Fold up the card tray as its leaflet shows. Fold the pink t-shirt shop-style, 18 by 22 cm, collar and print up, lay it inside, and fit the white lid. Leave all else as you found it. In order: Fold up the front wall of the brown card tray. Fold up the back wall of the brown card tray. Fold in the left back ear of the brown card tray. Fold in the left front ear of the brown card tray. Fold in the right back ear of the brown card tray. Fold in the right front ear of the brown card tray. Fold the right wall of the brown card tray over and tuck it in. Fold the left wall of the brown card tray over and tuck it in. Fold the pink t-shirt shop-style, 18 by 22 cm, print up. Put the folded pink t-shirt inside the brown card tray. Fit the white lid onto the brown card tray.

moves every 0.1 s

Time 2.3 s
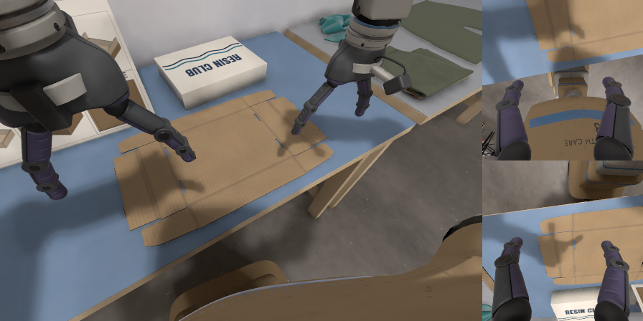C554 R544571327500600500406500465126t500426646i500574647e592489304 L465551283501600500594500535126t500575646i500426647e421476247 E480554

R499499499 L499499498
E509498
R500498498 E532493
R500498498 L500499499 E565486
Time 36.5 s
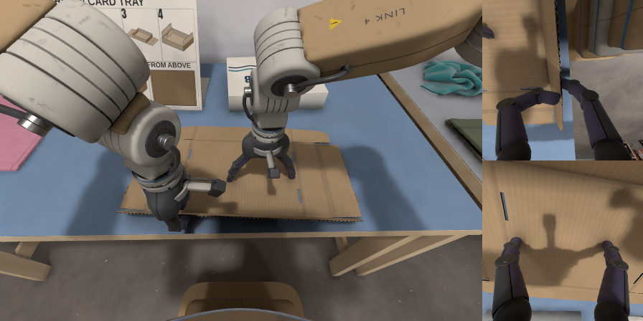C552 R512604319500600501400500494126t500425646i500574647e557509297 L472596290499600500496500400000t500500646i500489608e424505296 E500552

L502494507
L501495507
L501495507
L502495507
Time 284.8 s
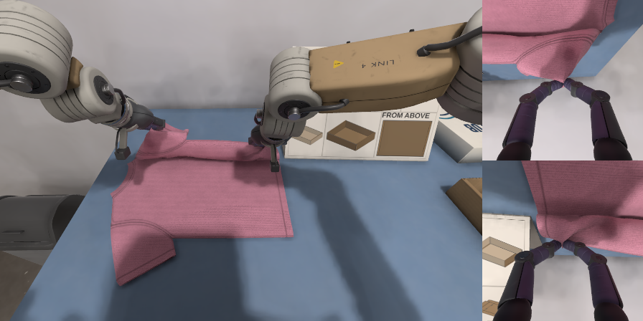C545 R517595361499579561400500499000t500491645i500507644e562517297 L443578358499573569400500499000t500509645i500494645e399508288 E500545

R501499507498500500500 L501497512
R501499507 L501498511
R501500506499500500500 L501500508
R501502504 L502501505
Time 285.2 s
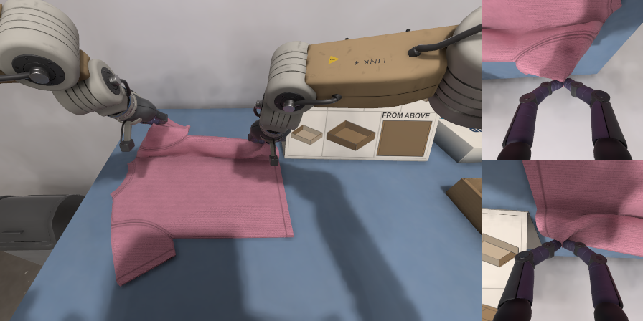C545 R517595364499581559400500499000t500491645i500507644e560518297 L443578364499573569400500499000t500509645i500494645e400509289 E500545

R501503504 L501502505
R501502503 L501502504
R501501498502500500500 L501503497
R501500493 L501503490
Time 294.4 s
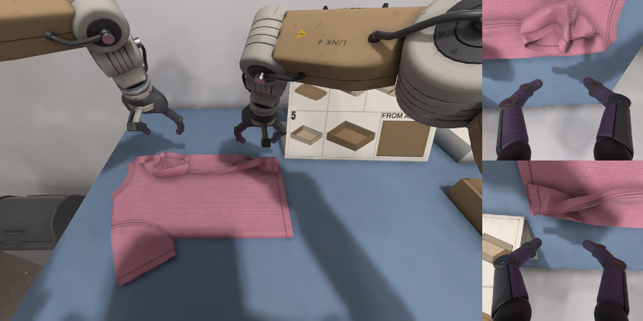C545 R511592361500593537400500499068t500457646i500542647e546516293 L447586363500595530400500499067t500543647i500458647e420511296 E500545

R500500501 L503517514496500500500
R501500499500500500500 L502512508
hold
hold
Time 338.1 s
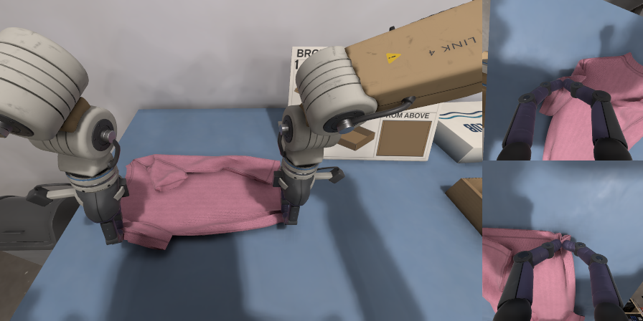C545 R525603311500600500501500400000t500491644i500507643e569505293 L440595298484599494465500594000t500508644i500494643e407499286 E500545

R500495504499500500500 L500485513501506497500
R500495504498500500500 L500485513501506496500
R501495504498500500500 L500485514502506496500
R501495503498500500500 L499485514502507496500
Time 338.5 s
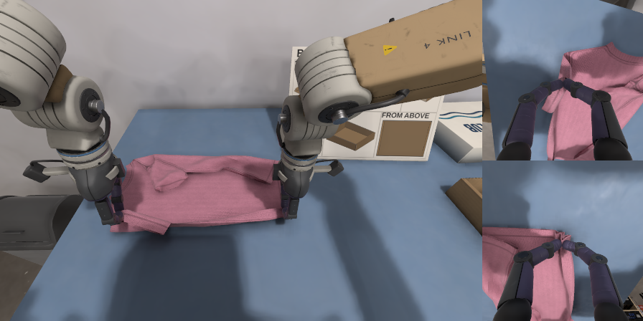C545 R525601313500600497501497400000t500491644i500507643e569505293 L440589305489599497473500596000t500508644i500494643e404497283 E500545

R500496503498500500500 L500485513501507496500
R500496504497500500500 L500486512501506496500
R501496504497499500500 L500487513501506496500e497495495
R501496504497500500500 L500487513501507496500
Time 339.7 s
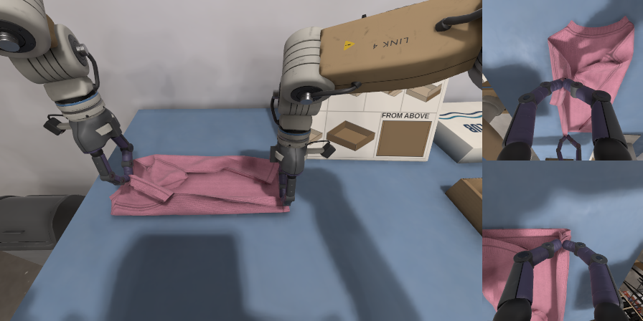C545 R524600320500598480501480402000t500491644i500507643e561509294 L439584322508599493503507600000t500508643i500494643e402498282 E500545

R501502504496500500500 L500511513497506497500
R501502504496500500500 L501511513497506496500e508517515
R501503503496500500500 L501512513497506496500
R500503503496500500500 L500513513497506496500
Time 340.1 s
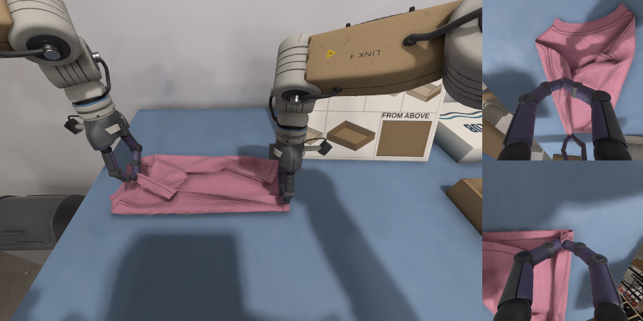C545 R525602322500596473501473404000t500491644i500507643e557512295 L439590328513598486513512598000t500508643i500494643e405504288 E500545

R501502503496500500500 L500513513498506496500
R501502502496500500500 L500512512498505497500e516518515
R501503502497500500500 L501512512498505497500e518519515
R501503502497500500500 L501512511498505497500e520517513
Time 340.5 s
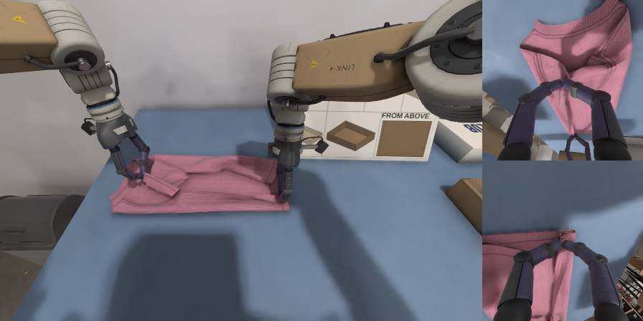C545 R524603323501595468501468405000t500491644i500507643e551516295 L439596334517597481522515596000t500508643i500494643e411510293 E500545

R501502501 L500509509499504498500e519515511
R501500500499500500500 L500505506499502499500
L501502502
hold
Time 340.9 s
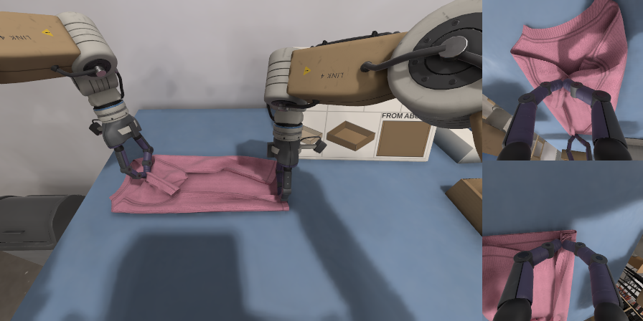C545 R524604324501594466501466406000t500491644i500507643e549518295 L439598337518596479525517595000t500508643i500494643e416515296 E500545

L501499498
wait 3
L501498498500501500500
R502500497 L501498497
hold
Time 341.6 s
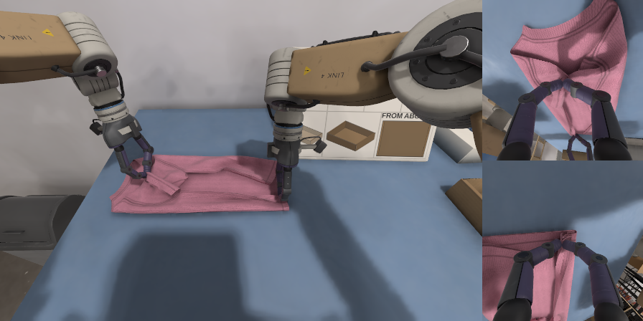C545 R525604324501594466501466406000t500491644i500507643e549518295 L439598337518596479526516595000t500508643i500494643e416514296 E500545

hold
hold
R501499499 L502500500501500501500
R501499500 L502501503502501501500
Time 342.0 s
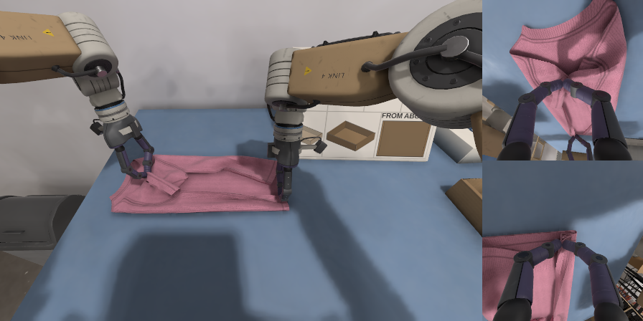C545 R525604324501594466501466406000t500491644i500507643e549518295 L439599337517596480525516595000t500508643i500494643e416514296 E500545

R501499500 L503502506504502502500
R501500501 L503502508505502503500
R501500501501500501500 L503502507505502503500
R501500501502500501500 L502503507504502503500
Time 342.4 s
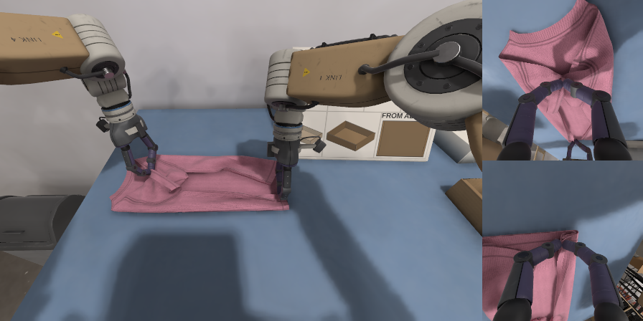C545 R524605325500594467501467406000t500491644i500507643e549519295 L440600341513598485528511595000t500508643i500494643e418515297 E500545

R501500501 L502503506504502502500e510509504
R502500502502500500500 L503502506504502502500e508509504
R501500501 L502502505504502503500
R501500500 L502502503504502503500
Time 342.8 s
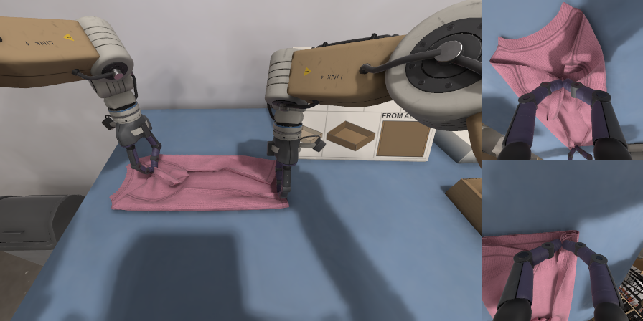C545 R524605326500595469501469405000t500491644i500507643e549519295 L441602344508599490531507595000t500508643i500494643e421517298 E500545

R501500499501500500500 L502501501503501502500
R501499499 L502500501502500501500
L501500500502500501500
hold
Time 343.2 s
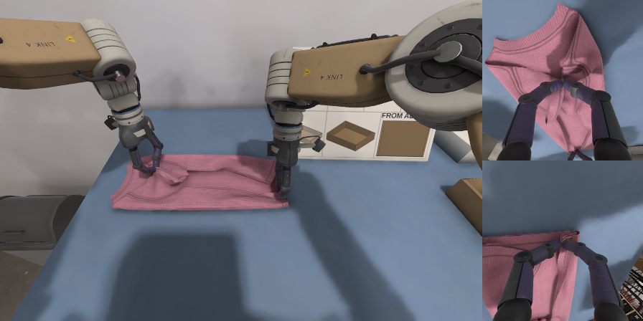C545 R524605327500595470501470405000t500491644i500507643e549519295 L441603345507600493531505595000t500508643i500494643e420517298 E500545

hold
R501500499501501500500 L501498499
R501500499502501500500 L501499501501500501500
R501500500502500500500 L502499503502501501500
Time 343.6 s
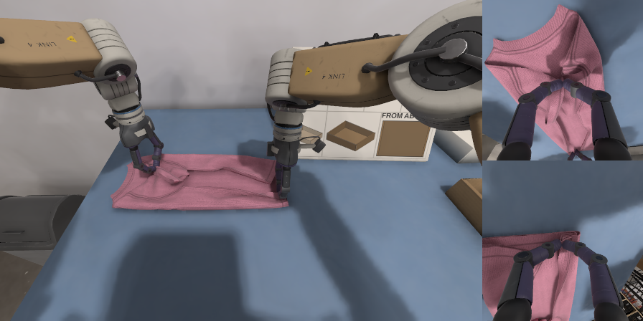C545 R524606327500596471501471404000t500491644i500507643e549519295 L441603346506600494531504595000t500508643i500494643e421517298 E500545

R500499500502500500500 L503499504503501501500
R500500500502500500500 L503500503503500502500
R500500500502500500500 L503500503503500502500
R501500500 L502500502
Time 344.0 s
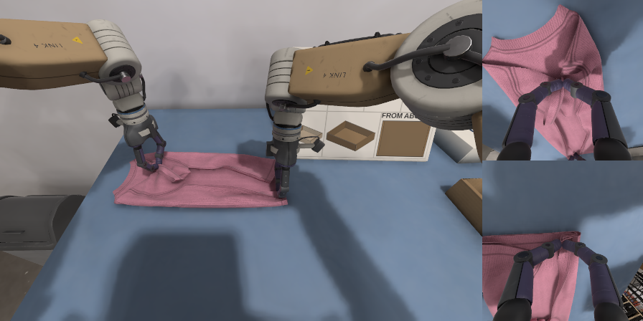C545 R524606328500597474501474403000t500491644i500507643e550519295 L442603349504600498532501595000t500508644i500494643e422517298 E500545

R501499499501500500500 L502500501
L501499500501500500500
hold
hold
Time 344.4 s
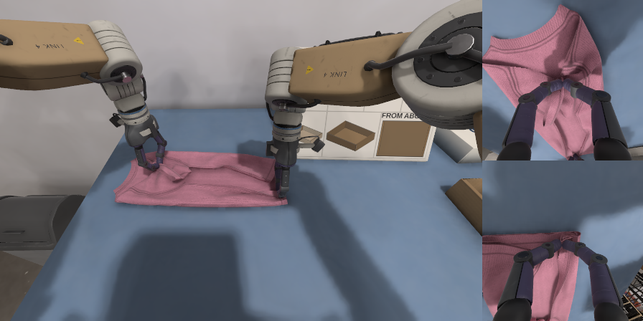C545 R524606328500597474501474403000t500491644i500507643e550518295 L442603349504600499532500595000t500508644i500494643e422517298 E500545

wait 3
R501499499 L501497498
R501498499 L501494498500500501500
R500496498 L501491498
R501495498 L501489498
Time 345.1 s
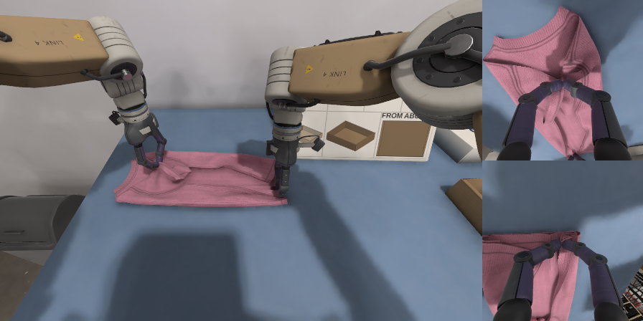C545 R524605329500597474501474403000t500491644i500507643e550518295 L442602349503600499532500595000t500508644i500494643e423516298 E500545

R501495498 L500490498501499500500
R501495499501500501500 L500491500503499500500
R501496499502500501500 L500493501503500500500
R501497499502500500500 L501496502503500500500
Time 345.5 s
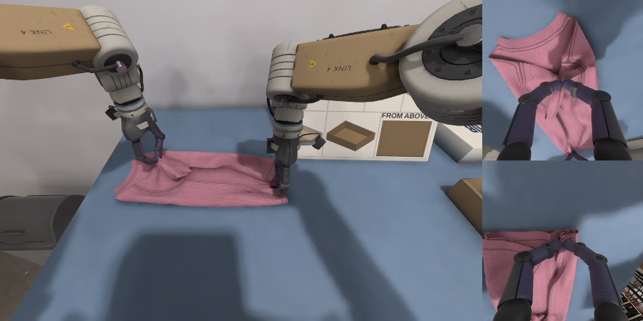C545 R524604329500597476501476403000t500491644i500507643e551517295 L442598350503600502531497595000t500508644i500494643e422514297 E500545

R501499500 L502500503503500500500
R501501500501500500500 L501503504503500500500
R501501500 L501504504503500500500
R501501500501500500500 L502504504504500500500
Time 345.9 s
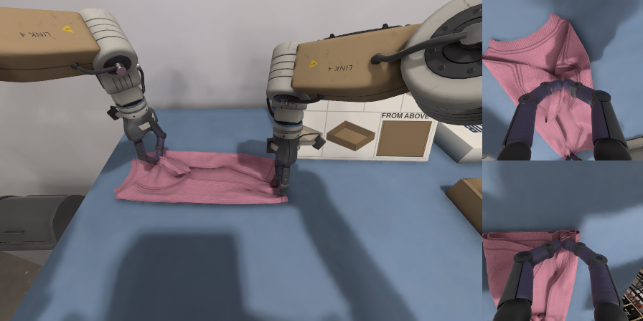C545 R524604330500597477501477403000t500491644i500507643e551517295 L442600352503600506531493595000t500508644i500494643e421515297 E500545

L501503503e500509503
R501500499 L501502501502500500500e501509503
L501501500e502506502
hold
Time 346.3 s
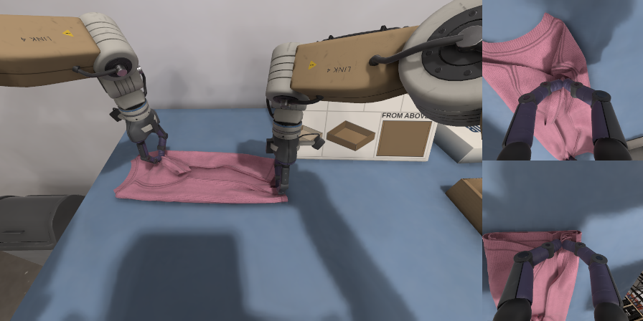C545 R524605330500597478501478403000t500491644i500507643e551517295 L443601354503600509531490594000t500508644i500494643e420517298 E500545

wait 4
Rt500524485i500467477 Lt500476485i500534476
Rt500515493i500478489 Lt500485492i500522488
Rt500499500i500499500 L500499498t500501500i500501500
Rt500492502i500510503 Lt500508502i500491503
R501498498t500489502i500514503 Lt500512502i500486503
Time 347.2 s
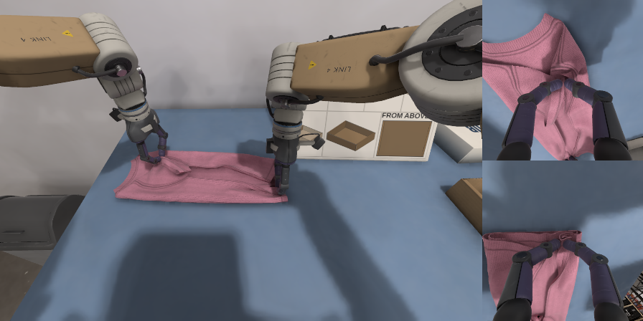C545 R524605330500597478501478403008t500486645i500511645e551517295 L443601354503600509531490594006t500513645i500490645e420517298 E500545

R501496498t500490502i500514503 L500498498t500511502i500486503
R502493497500501500500i500508502 L501495497t500506501i500492501
R504488497502502500500i500503501 L501490496501498500500i500497500
R505483496504503500500t500499500i500501500 L502485496502496500500
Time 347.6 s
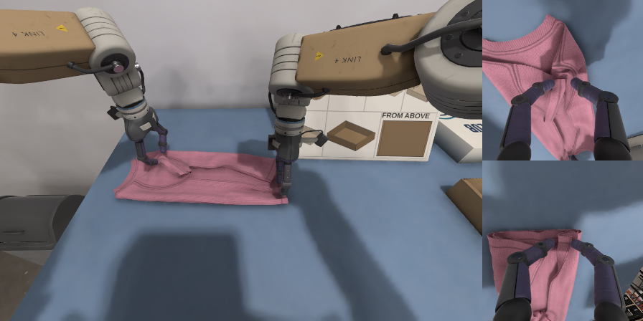C545 R525601330500598480499480402026t500478646i500521647e552515294 L443599353503599510529489595025t500521646i500480647e419516297 E500545

R505479495505504499500 L503480496502494500500
R505478496504505499500t500499500i500501500 L502477496502493499500
R505481497503504499500 L502480496502494499500
R504488497502502500500 L501487496501496500500
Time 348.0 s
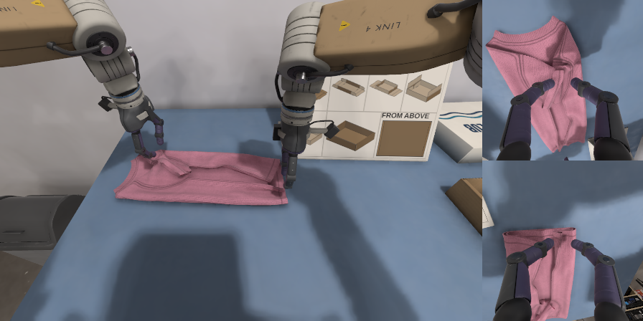C545 R526593329500599486493486401027t500478646i500522647e558507293 L443591353503599514521486597025t500521646i500479647e417511295 E500545

R502494497501501500500 L501494497
hold
hold
hold
R506498497500503500500 L504497497501497499500
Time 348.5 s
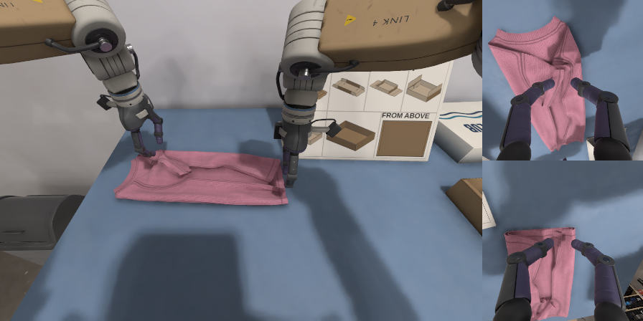C545 R526592329500599486492486401027t500477646i500522647e559506292 L444590353503599513520486597025t500521646i500479647e417510295 E500545

R512497496500507501500t500499500i500501500 L508497496501493498500
R519496494500511501500 L513496495502488498500
R524495493501513501500t500499500i500502500 L516496494502485497500
R525494492501514502500t500499500 L517496493503484496500
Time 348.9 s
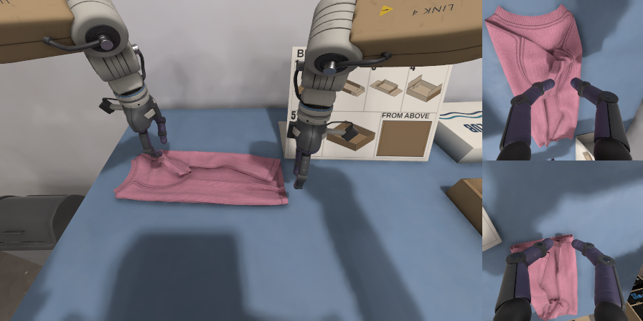C545 R534591327497599487478487403029t500477646i500523647e570505292 L448589351504599516503484599025t500521646i500479647e417510295 E500545

R525494492500514502500t500498500i500502500 L517496493503484496500
R525494492500514501500t500499500 L517496493502483497500e507499501
R525495492500515501500t500499500 L517497493502483497500e509496500
R525495492500515501500 L517496493503484497500e508497500
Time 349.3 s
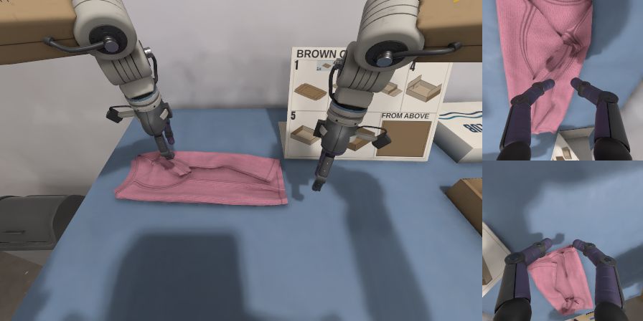C545 R544589324492599489458487410032t500475646i500525647e585504290 L456588349504598521478480595025t500521646i500479647e417510295 E500545

R525494492500515501500t500499500i500501500 L518496493503484496500e509497500
R525494492500514501500 L518496493503484496500
R525494492500514502500t500498500i500502500 L516496493502483497500
R524494492501514502500 L516496493502483497500e514499501
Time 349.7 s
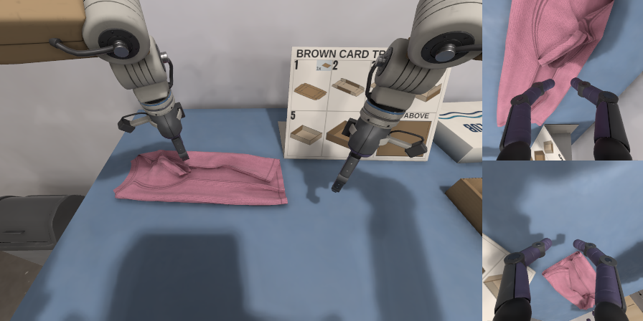C545 R555587321487599492439486422035t500474646i500526647e599504285 L463587347502597526454478586025t500521646i500479647e421508295 E500545

R524495492501514501500 L517496494503484496500t500499500i500501500e514495499
R524495492500514501500 L516496493503484496500e515495499
R524494492500515501500t500499500i500501500 L516496493503484496500e516496499
R522494492500515501500 L517498494503484495500e515499500
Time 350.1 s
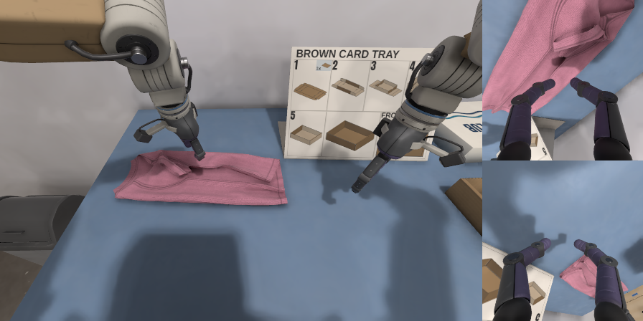C545 R565585319484599497424485437037t500473646i500527647e610505278 L471585345501595531433478571023t500520646i500480646e427506294 E500545

R520493493501514501500t500498500i500502500 L517499494503484494500e514500500
R515493493502514500500 L516500493503485494500
R511492493503514498500 L516500492503485494500
R505491493504513497500 L516501493504485493500e512501500
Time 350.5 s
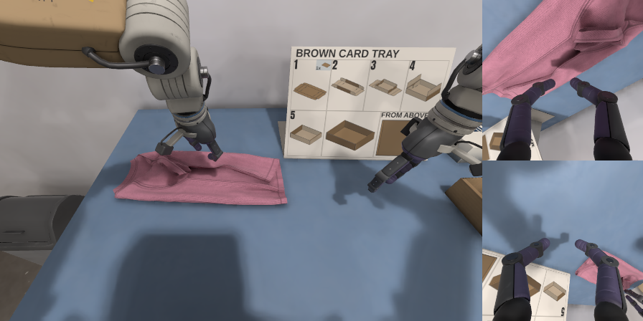C545 R573583316483599503412487454041t500471646i500528647e618506271 L478585342501594535417481552023t500520646i500480646e432506294 E500545

R502491493505513497500 L516502493504485493500e514498498
R501491494505514498500 L516501493504484493500e515500499
R501491494505514498500t500499500i500501500e502493493 L517500493504484493500e515502500
R500491494505513497500e499489492 L517501493503485493500e517501498
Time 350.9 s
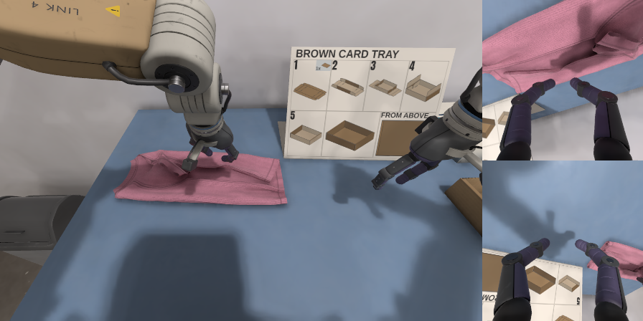C545 R574580314489598514404493473041t500470646i500529647e620505267 L486587340501591541405488530023t500520646i500480646e438505293 E500545

R500491494505513497500i500501500e497488492 L516501493503485493500t500499500i500501500e518499496
R500491494505513497500e497489494 L516501493504485493500e519501497
R500491494505513498500 L516500493504486494500
R500493495504511498500 L513501494503488495500
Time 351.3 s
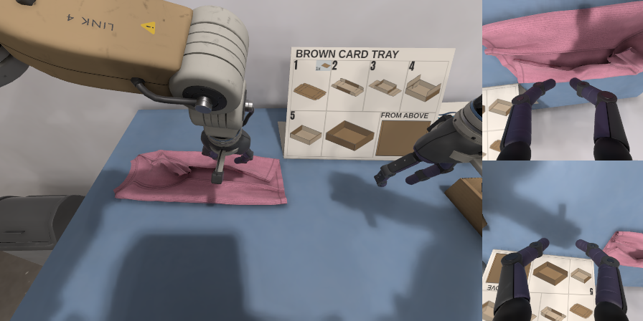C545 R575576312496597523400498492043t500470646i500530647e619500264 L493587338500589545400496508022t500520646i500481646e446505292 E500545

R500495496503508498500 L509500496502491496500
R499496497 L504499497
R499497498 L501499498501499499500
hold
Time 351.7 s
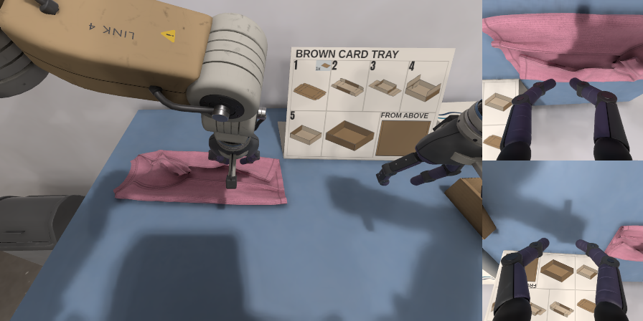C545 R575575312499597526400500499043t500470646i500530647e619499264 L496588337499588547400500499021t500519646i500481646e449506291 E500545

hold
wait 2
R498498499 L498498499
R497498499 L497498500
R497498499
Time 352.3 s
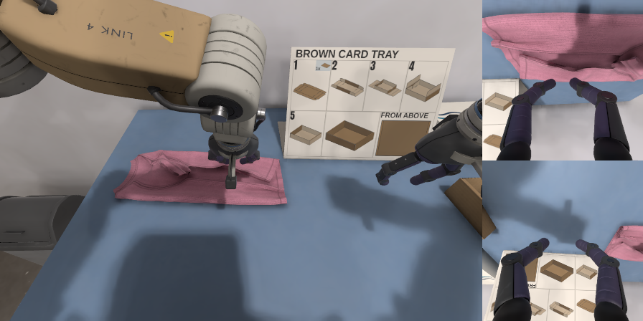C545 R575575312499597526400500499043t500470646i500530647e618499264 L496588337499588547400500499021t500519646i500481646e448506292 E500545

L498499499
hold
hold
B500498500
B501488501
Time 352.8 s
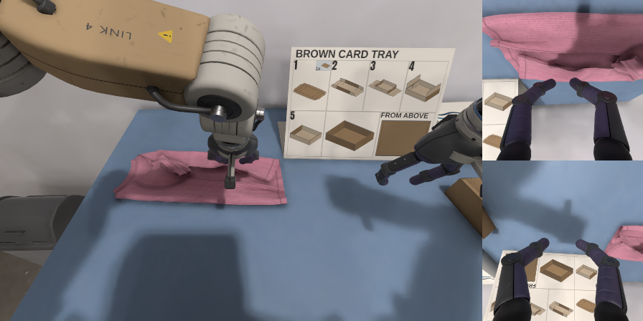C545 R575575312499597526400500499043t500470646i500530647e618498264 L496588337500588547400500499021t500519646i500481646e448506292 E500545

B501473502
B502459504
R504500499 B502453504
B502456504
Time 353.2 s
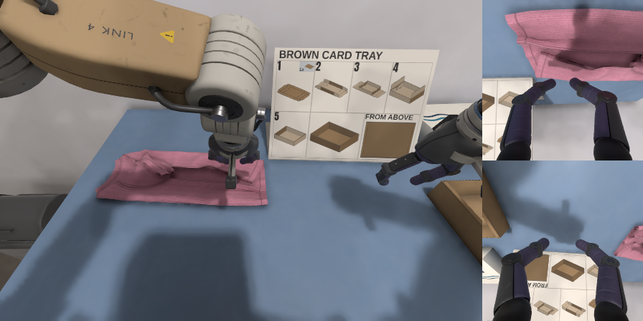C545 R575575312499597526400500499043t500470646i500530647e618499264 L496588337499588547400500500021t500519646i500481646e449506292 E500545

B501467503
B501481501
hold
hold
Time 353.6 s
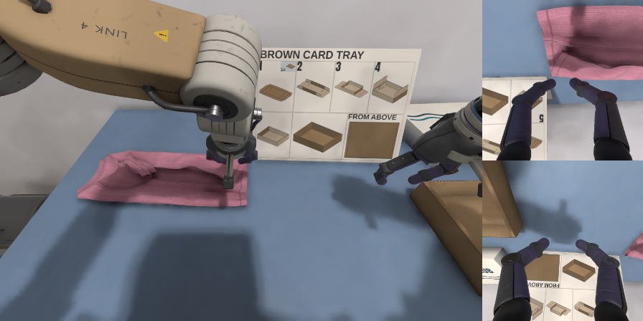C545 R573575312499597526400500499043t500470646i500530647e616498264 L494588337499588547400500499021t500519646i500481646e446506292 E500545

hold
hold
hold
hold
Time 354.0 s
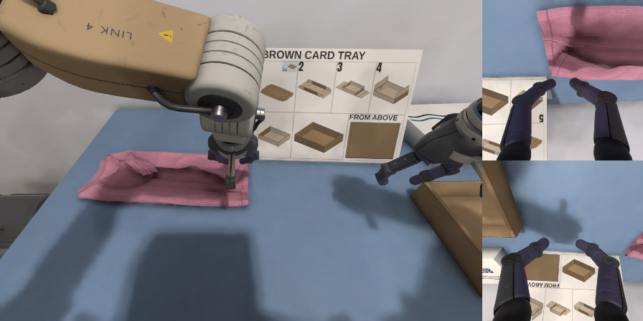C545 R574575312499597526400500499043t500470646i500530647e618499264 L495588337499588547400500499021t500519646i500481646e448506292 E500545

hold
L500503500498500500500
L502507501494500500500t500501500i500499500
R500499499 L503512502491500500500
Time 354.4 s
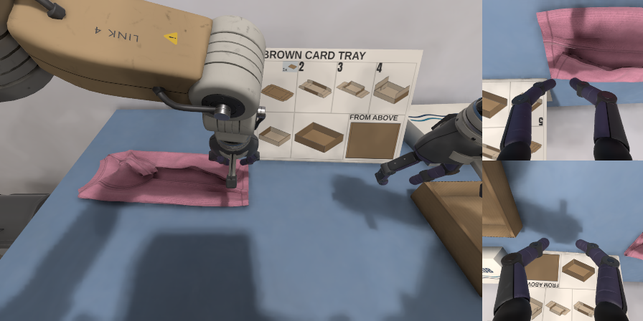C545 R574575312499597526400500499043t500470646i500530647e618498264 L496590337499590544400499499022t500520646i500481646e449508292 E500545

L503516503489501499500
L503518503488501499500
L502518503488500500500
L502518502492500500500
